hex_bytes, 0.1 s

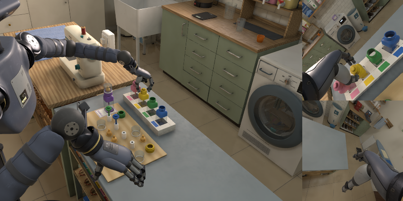R -65 608 514, 0 100 0, 100 0 6, 96, tips 15 -12 123, 21 106 124, 4 106 125, -13 107 122, -28 104 102. L -7 844 1315, 0 100 -2, -95 -1 -33, 39, tips 15 -19 125, 24 -73 126, 6 -74 125, -10 -42 57, -21 -41 52. Base. Camera 987, 2 57 82, 100 -4 0

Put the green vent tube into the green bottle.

8008008008008008000008008008008008008008008008008008008008008008008018007F58008008009047FF80C8008008008008008008008017FC80F807809815800800800
